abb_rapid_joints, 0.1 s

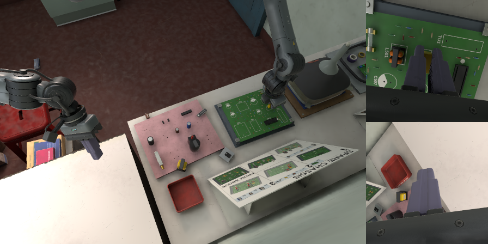R joints -11 66 -36 136 -6 -65 -62, 358 -275 274, 59 -6 -80, -56 -75 -36, 0. L joints 38 42 -68 62 -54 -42 -8, 466 428 65, 7 32 -95, 98 -22 0, 11. Torso joints 612. Base. Camera 697 -187 970, -37 24 -90, 55 84 0
T_ROB_R: MoveAbsJ [-11.2,66.2,-35.9,136.3,-6.5,-65.0,-61.9], vmax, fine, tool0;
T_ROB_R: g_MoveTo 0.0;
T_ROB_L: MoveAbsJ [38.3,41.6,-68.1,61.9,-54.2,-42.2,-8.3], vmax, fine, tool0;
T_ROB_L: g_MoveTo 10.8;
Set_torso [611.5];
Set_base [0.0,0.0,0.0];

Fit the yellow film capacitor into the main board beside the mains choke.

T_ROB_R: MoveAbsJ [-11.2,66.2,-36.1,136.2,-6.4,-65.0,-62.0], vmax, fine, tool0;
T_ROB_R: g_MoveTo 0.3;
T_ROB_L: MoveAbsJ [38.3,41.5,-68.2,61.9,-54.1,-42.1,-8.4], vmax, fine, tool0;
T_ROB_L: g_MoveTo 0.0;
Set_base [-0.1,-0.1,0.0];
